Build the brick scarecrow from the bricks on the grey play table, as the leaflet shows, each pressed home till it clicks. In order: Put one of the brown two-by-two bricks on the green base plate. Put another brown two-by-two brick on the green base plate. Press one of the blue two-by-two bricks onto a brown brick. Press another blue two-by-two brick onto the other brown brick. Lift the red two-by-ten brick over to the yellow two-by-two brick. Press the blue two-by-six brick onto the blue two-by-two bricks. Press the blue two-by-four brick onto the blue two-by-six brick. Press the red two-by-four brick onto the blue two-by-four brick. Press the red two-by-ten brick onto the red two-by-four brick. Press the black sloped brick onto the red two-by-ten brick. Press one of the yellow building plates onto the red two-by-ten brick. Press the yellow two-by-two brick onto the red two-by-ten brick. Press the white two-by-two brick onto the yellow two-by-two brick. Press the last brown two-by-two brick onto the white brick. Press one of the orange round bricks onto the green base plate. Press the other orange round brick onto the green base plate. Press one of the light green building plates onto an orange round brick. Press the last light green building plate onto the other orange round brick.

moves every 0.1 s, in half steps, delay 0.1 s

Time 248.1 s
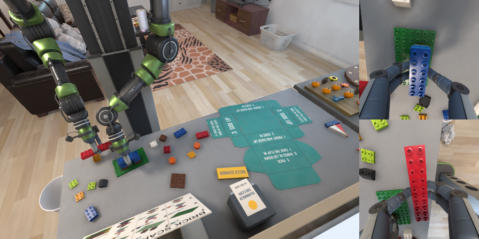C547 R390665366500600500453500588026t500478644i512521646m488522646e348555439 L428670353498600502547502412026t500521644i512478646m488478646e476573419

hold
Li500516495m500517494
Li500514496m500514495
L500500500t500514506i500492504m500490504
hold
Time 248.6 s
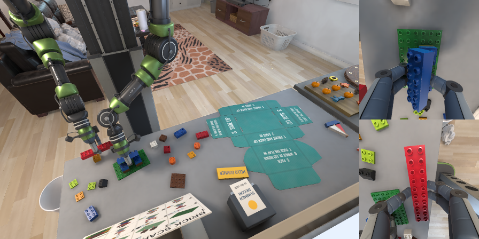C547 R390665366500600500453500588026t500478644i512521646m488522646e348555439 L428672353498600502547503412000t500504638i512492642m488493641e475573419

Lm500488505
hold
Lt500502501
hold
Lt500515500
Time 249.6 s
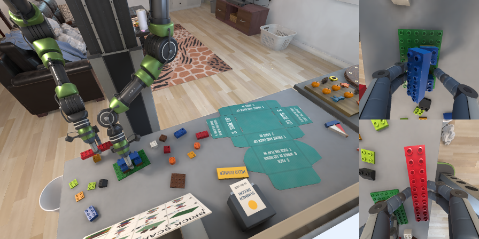C547 R390665366500600500453500588026t500478644i512521646m488522646e348555439 L428672354498600502547503412042t500540646i512481646m488481647e475573419

hold
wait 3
L502498500500498500500
L502496498498496500500
L503492495498496498500
L503492495498496498500
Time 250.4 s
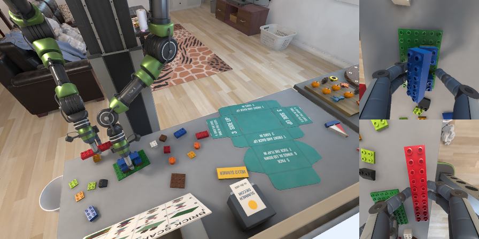C547 R390665366500600500453500588026t500478644i512521646m488522646e348555439 L428672353498600502548502412044t500542646i512481646m488480647e475573419

L503490495498496498500
L504490497498494498500
L504490497498494498500
L504492497
L502492498500496500500
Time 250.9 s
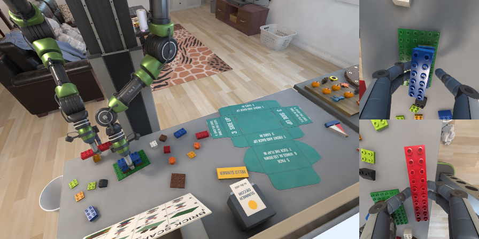C547 R390665366500600500453500588026t500478644i512521646m488522646e348555439 L429670352500600500551500414044t500542646i512481646m488480647e475573419

Rt500514496i500485494 L502492500500498500500
hold
hold
L500498500
hold
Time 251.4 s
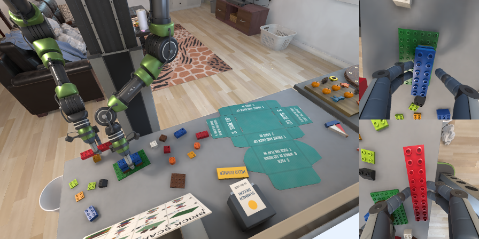C547 R390665366500600500453500588026t500477645i512520646m488521646e348555439 L429669352500600500552500415044t500542646i512481646m488480647e475573419

hold
Lt500489500i500489500m500490500
hold
L502496500
L504492497500502500500
L503488495500504500500
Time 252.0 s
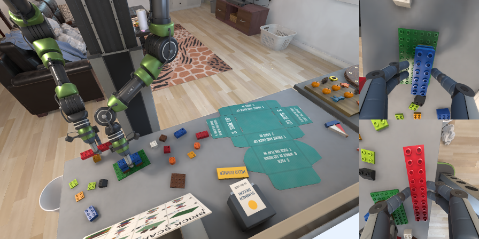C547 R390665366500600500453500588026t500477645i512520646m488521646e348555439 L429669352500600500552500415044t500532646i512471646m488471647e475573419

L503486493500506500500
L503488495
Rt500516495i500487496m500488497
hold
hold
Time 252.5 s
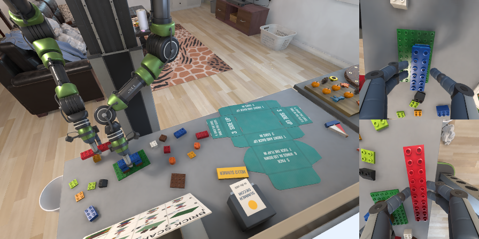C547 R390665366500600500453500588026t500477645i512520646m488521646e348555439 L429666351500600500550500413044t500531646i512470646m488471647e476573420

Lt500495500i500504500m500505500
Lt500489500i500510500m500506500
Rt500514495i500487495m500488496 Lt500494500
Ri500488496m500489496 Lt500494500i500505500m500506500
Rt500514496 Lt500498500i500500499m500501500
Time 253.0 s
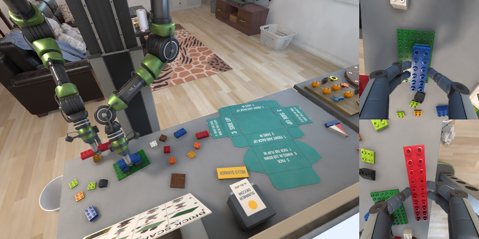C547 R390665366500600500453500588026t500478645i512521646m488521646e348555439 L429666351500600500550500413030t500524646i512477647m488476647e476573420

L502498500t500490497i500505498m500506498
L502496500t500483493i500511496m500511496
L502494500t500482493i500514496m500514495
L504494497500498500500t500484494
L506494497500494500500i500515496
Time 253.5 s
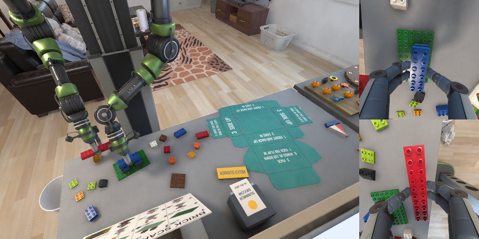C547 R390665366500600500453500588026t500477645i512521646m488521646e348555439 L430666351500600500550500413026t500520645i512477646m488477646e477573420

L506496497m500514496
hold
hold
hold
L502502500504498501500
L504506497507496503500
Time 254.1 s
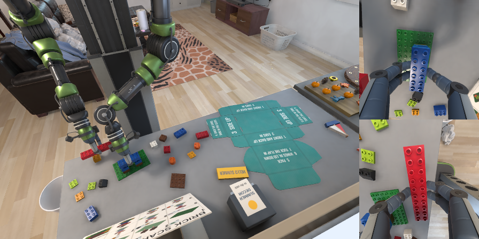C547 R390665366500600500453500588026t500477645i512521646m488521646e348555439 L430665350500600500552500415026t500520645i512478646m488477646e477573420

L504506497507496503500
L502506500t500486495i500514496
L500504500
L500504500
L500506500
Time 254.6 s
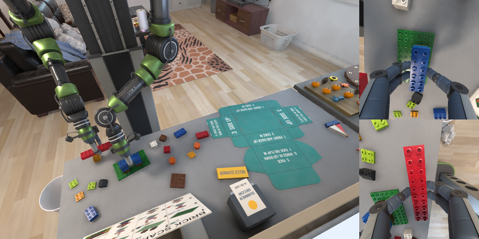C547 R390665366500600500453500588026t500477645i512521646m488521646e348555439 L430667350499600504554504416026t500521645i512478646m488477646e476573419

L500506500
hold
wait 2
L502510502
Rt500514495i500489497m500490497 L502516502
L502520502
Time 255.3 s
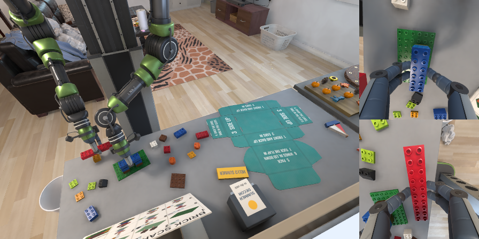C547 R390665366500600500453500588026t500477645i512521646m488521646e348555439 L430667350499600503554504416026t500521645i512478646m488477646e475573418

L504522501
Lt500485494i500513496m500513496
L504518501
Lt500484494i500514496m500514496
Lt500482493i500516495m500516495
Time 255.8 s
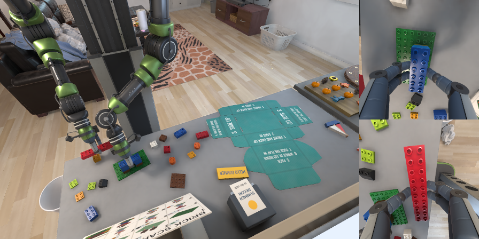C547 R390665366500600500453500588026t500478645i512521646m488521646e348555439 L430669350498600503554504416026t500520643i512477646m488477646e475572418

Lt500480492i500518494m500518494
Lt500479492i500519494m500519494
hold
hold
L503506504
L500502502
L500500502
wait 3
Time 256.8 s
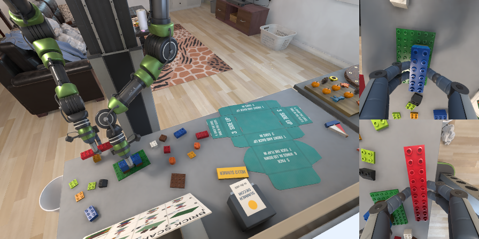C547 R390665366500600500453500588026t500478645i512521646m488521646e348555439 L430668350498600503554504416026t500520644i512477646m488477646e475573418

R503494506 Lt500489497i500510498m500510498
R506490511e457494483 L502498502t500499500i500501500m500501500
R510480521e416488459 Lt500501500i500499500m500499500
R510474527500500502500e385486428 Lt500502500i500497500m500497500
R513470528 L500498502t500503500i500496500m500496500
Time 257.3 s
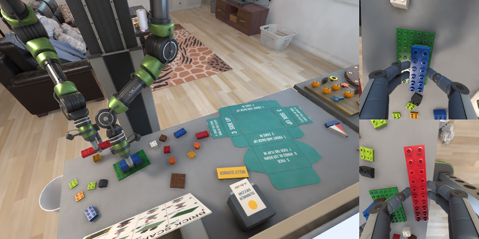C547 R391663368500600500452500588026t500478645i512521646m488521646e342554437 L431668350498600503554504416029t500522644i512475647m488475647e475573418

R514468526 L502492502t500509500i500492500m500492500
R518466523 L503488504t500518501i500486500m500486500
R516468522498502498500 L516480513m500488500
R513476520 L535474529
R512484514 L561478549500498500500
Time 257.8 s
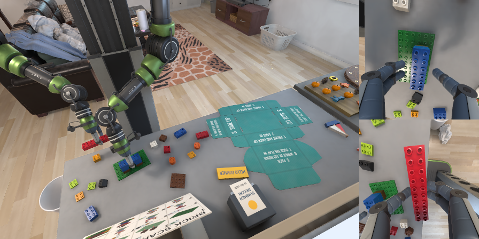C547 R393656374499600500453500588026t500478645i512521646m488521646e318551409 L431666351499600504554504416059t500538645i512462647m488462647e476573420

L584490567498498500500t500502500
L599502581498496500500
L603510586
L604512588498496498500
L603514586
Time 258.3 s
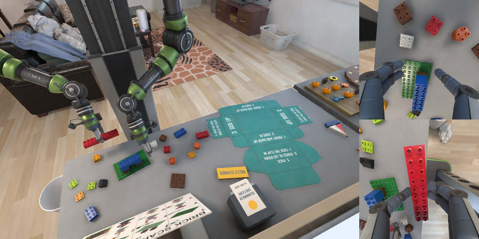C547 R395655375499600500453500588026t500478645i512521646m488521646e315551397 L452665368499600502556503417063t500541645i512460647m488460647e494571439

L605514586498496498500
L605514586
L605514586498496498500
L605514586
L596516579498498498500
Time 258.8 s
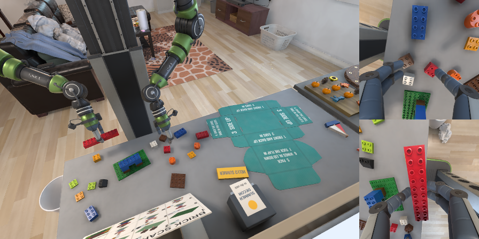C547 R394655375499600500453500588026t500478645i512521646m488521646e315551397 L474668386499600501558501418063t500541645i512460647m488460647e505564458

L584516569498498498500
L563516552
L542516536
L523514518
hold
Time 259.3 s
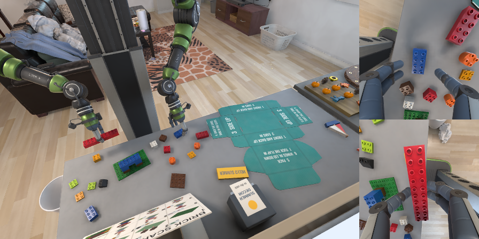C547 R394655375499600500453500588026t500478645i512521646m488521646e315551397 L486671397500600500558500419063t500541645i512460647m488460647e500559471

hold
hold
hold
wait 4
L500506498t500495500i500505500m500505500
L500514498t500488500i500512500m500512500
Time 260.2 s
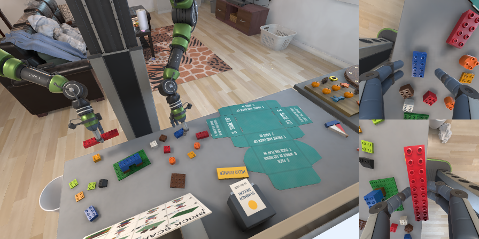C547 R394655375499600500453500588026t500478645i512521646m488521646e315551397 L487672397500600500558500419063t500541645i512460647m488460647e500559472

L500528500t500488500i500512500m500512500
L500536500t500488500i500512500m500512500
L500536500t500489500i500512500m500512500
L498528500t500494499i500505499m500505499
L500516502t500498500i500502500m500503500
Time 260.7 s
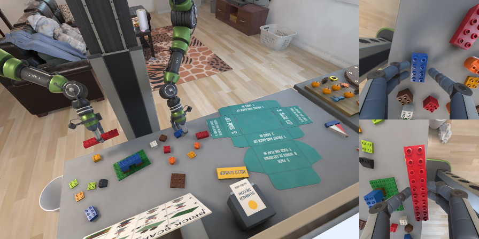C547 R394655375499600500453500588026t500478645i512521646m488521646e315551397 L487677397500600500558500419034t500526645i512475647m488475647e498561468

Lt500496499i500503499m500503499
Lt500488497i500510498m500510498
Lt500479492i500516495m500516495
Lt500477491i500518494m500518494
Lt500479491
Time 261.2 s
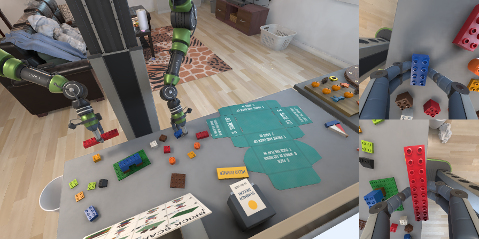C547 R394655375499600500453500588026t500478645i512521646m488521646e315551397 L487679397500600500558500419027t500522645i512478646m488478646e498561467

Lt500481493i500516495m500516495
Lt500482493
L498490498t500483494i500515495m500515495
L495478495t500484494
L481460483
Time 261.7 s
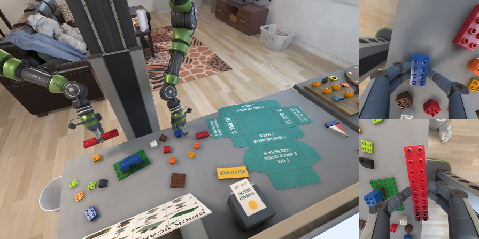C547 R394655375499600500453500588026t500478645i512521646m488521646e315551397 L486678397500600500558500419026t500521644i512478646m488478646e499561467

L465450469
L437448448
L416452433500502500500
L399458419500504500500
L393462416
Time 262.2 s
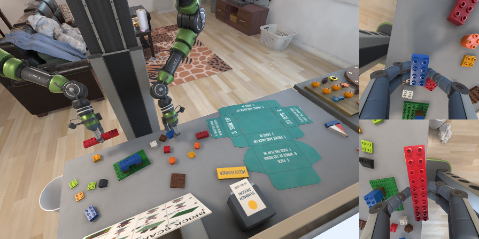C547 R395655375499600500453500588026t500478645i512521646m488521646e315551397 L474668386500600500558499418026t500521644i512478646m488478646e506564457

L393464414500504502500
L393464416500504502500
L395464416500506502500
L395466416500506500500
L395472414
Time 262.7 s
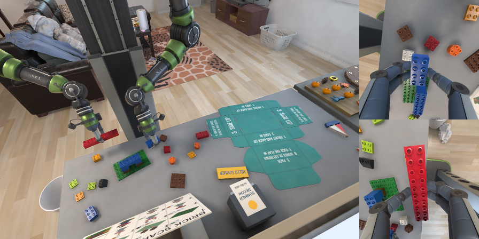C547 R394655375499600500453500588026t500478645i512521646m488521646e315551397 L453661369500600500555500417026t500521644i512478646m488478646e499570443

L395478414500504500500
L404490423
L418500434
L444512455500502500500
L467516473
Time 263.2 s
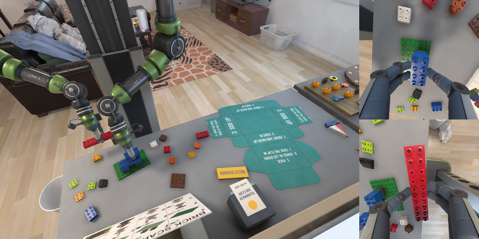C547 R394655375499600500453500588026t500478645i512521646m488521646e315551397 L433658352500600500553500415026t500521644i512478646m488478646e483573426

L486514490
hold
hold
Lt500485495m500514496
R500498502
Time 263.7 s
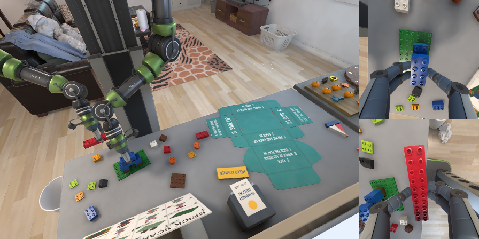C547 R394655375499600500453500588026t500478645i512521646m488521646e316551397 L430661350500600500553500415026t500521644i512478646m488478646e478573421

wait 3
Li500514495
hold
hold
L504498501t500485495
hold
L502500502
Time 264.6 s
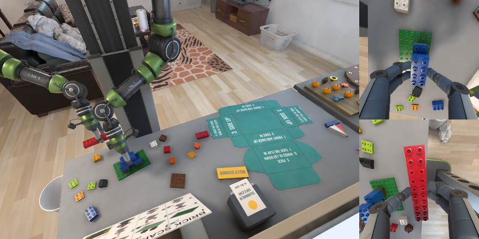C547 R394655375499600500453500588026t500478645i512521646m488521646e315551397 L430660350500600500553500415026t500522645i512479646m488478646e478573421

hold
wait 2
Rt500515495 L502504502500500502500
L503510504501500504500
L503512504
L501510504
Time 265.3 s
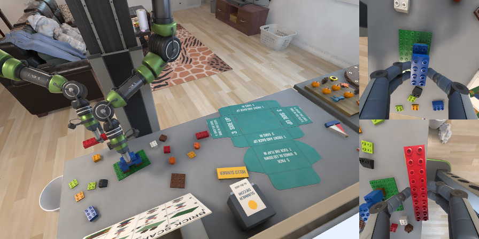C547 R394655375499600500453500588026t500478645i512521646m488521646e315551397 L430661350499600500553500415026t500522645i512479646m488478646e478573421

L500508502
L500506502
hold
hold
L502510502
L502516502
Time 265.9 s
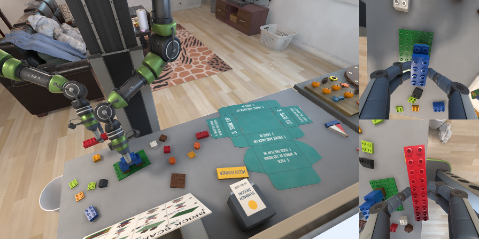C547 R394655375499600500453500588026t500478645i512521646m488521646e315551397 L430663350499600500553501415026t500522645i512479646m488479646e478573421

L502520502
L504522501
L504522501t500483494i500514497
Li500514496m500514495
L502510502502500500500t500482493i500515496m500515495
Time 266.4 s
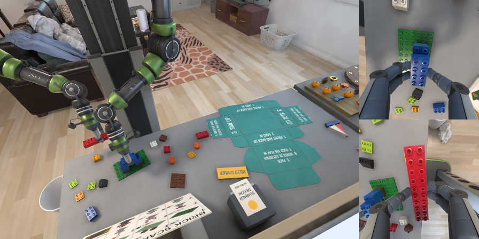C547 R394655375499600500453500588026t500478645i512521646m488521646e315551397 L430664350498600500553501415026t500521644i512478646m488478646e478573421

L500504502
L500502502t500481493i500516495m500516495
Li500517495m500517495
hold
hold
R501500494 L500502502t500490497i500509498m500509498
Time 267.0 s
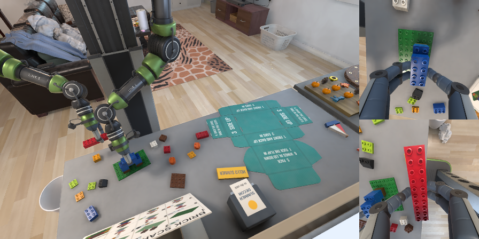C547 R394655375499600500453500588026t500478645i512521646m488521646e315551397 L430664350499600501553501415026t500521644i512478646m488478646e478573421

R502500486 L502500502t500499500i500501500m500501500
R504500473502500500500 Lt500501500i500499500m500499500
R504500465 Lt500503500i500497500m500497500
R505498459 L503498504t500504500i500496500m500496500
R506498461 L505492503t500509500i500492500m500491500
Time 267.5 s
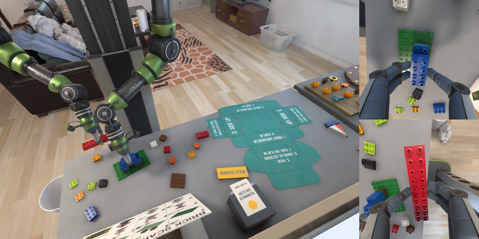C547 R395655371499600501453499588026t500478645i512521646m488521646e326552424 L430663350499600501552502415031t500524644i512476646m488476647e478573421

R505498467496500501500 L509482507500496500500t500517501i500485500m500485500
R502498477 L529470514500480500500t500514501
L553466524500460500500
L583476539500434500500t500504500
L604490550500414500500
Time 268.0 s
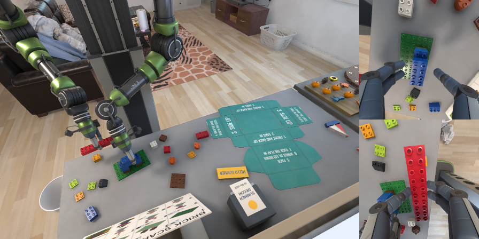C547 R395655365499600500453500588026t500478645i512521646m488521646e334554431 L434659352498600501561502420060t500539645i512462646m488462647e481573424

R500500502500500500500 L612504554502402500500
L612510554502396498500
L608514551502396498500
L602516550502396498500
L599518546502396498500
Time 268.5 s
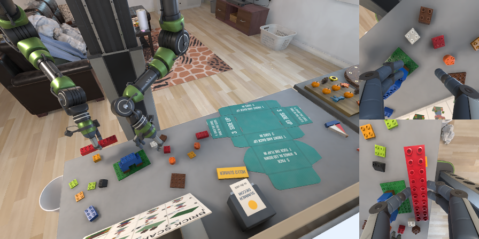C547 R395655365499600499453500588026t500478645i512521646m488521646e335554432 L456659363498600500597502477063t500541645i512461646m488461647e487573433

L597518547502394498500
L597516547502394498500
L597516547502394500500
L597516547502396500500
L597516547502396500500
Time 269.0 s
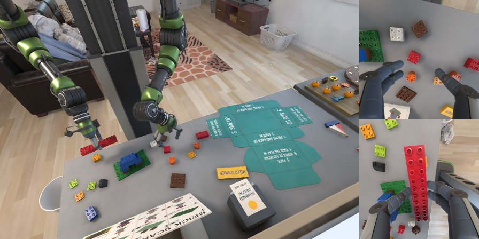C547 R395655365500600500453500588026t500478645i512521646m488521646e335554432 L477663373498600499585502552063t500541645i512461646m488461647e486572440

L599518548502396498500
L604518550502396498500
L608518551502396498500
L610518553502398498500
L604520550502410498500
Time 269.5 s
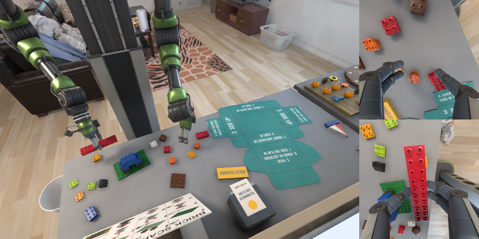C547 R395655365500600500453500588026t500478645i512521646m488521646e335554432 L498667384499600499525501597063t500541645i512461646m488461647e478572442

L590522544502426498500
L564522532502450498500
L542518519502472498500
L520512509500488498500
hold
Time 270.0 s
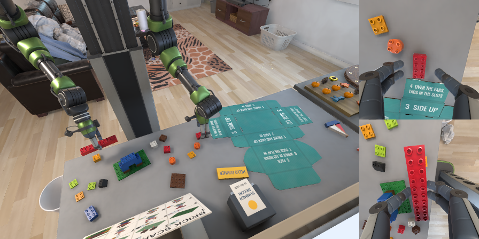C547 R395655365499600500453500588026t500478645i512521646m488521646e335554432 L515671393499600500474500597063t500541645i512461646m488461647e474572435

hold
hold
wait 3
L500500498
hold
hold
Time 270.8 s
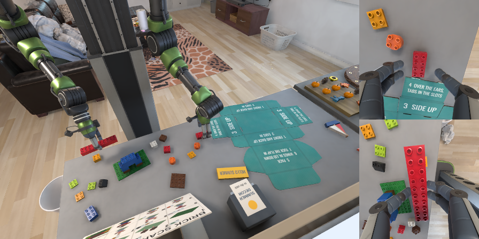C547 R395655365499600500453500588026t500478645i512521646m488521646e335554432 L516672393500600499473501596063t500541645i512461646m488461647e474572434

hold
L500506500t500495500i500505500m500505500
L500514500t500488500i500512500m500512500
L500526500t500488500m500512500
L500536500t500488500i500512500m500512500
L500536502t500488500i500512500m500512500
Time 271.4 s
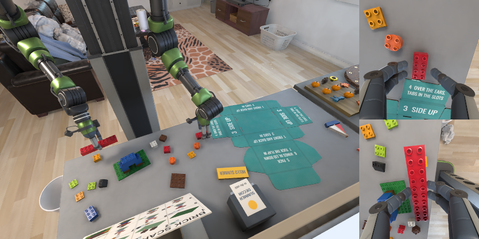C547 R395655365499600500453500588026t500478645i512521646m488521646e335554432 L516675393500600499473501596043t500531645i512470646m488470647e475573433

L500528500t500494499i500504499m500505499
Lt500498500i500502500m500502500
Lt500497499i500502499m500502499
Lt500489497i500508498m500509498
Lt500480493i500515496m500516496
Lt500476490i500519494m500520494
